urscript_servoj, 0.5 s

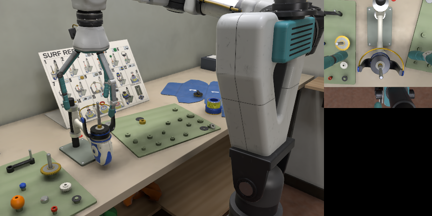R joints 105 4 -86 93 -82 94 31, 405 160 197, 5 0 -100, -51 -86 -3, 125, tips 0 -69 200, 60 34 199, -60 34 199. Torso joints 300. Camera -204 550 486, 63 -67 -39, -73 -69 1
servoj([1.8353, 0.0630, -1.5028, 1.6266, -1.4356, 1.6387, 0.5373])
rq_move(73)
set_thumb([0.000, -0.069, 0.200])
set_index([0.060, 0.034, 0.199])
set_middle([-0.060, 0.034, 0.199])
set_torso([0.300])

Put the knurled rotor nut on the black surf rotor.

servoj([1.8294, 0.2018, -1.4985, 1.6761, -1.4209, 1.6579, 0.5466])
rq_move(121)
set_thumb([0.000, -0.051, 0.200])
set_index([0.044, 0.026, 0.199])
set_middle([-0.044, 0.025, 0.199])
